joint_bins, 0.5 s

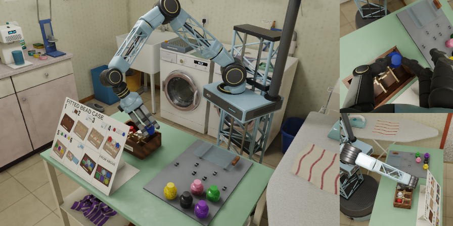R joints 35 46 47 97 -11 77 -63, 623 34 969, -48 28 -83, 26 95 17, 24, tips 0 -25 176, 30 95 177, 0 23 178, -30 95 176. Torso joints 469. Camera 1099 1036 1670, -45 -74 -51, -86 51 1

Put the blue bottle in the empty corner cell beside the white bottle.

124 137 121 133 123 113 131 16 128 126 129 128 131 127 128 132 130 128 131 126 128
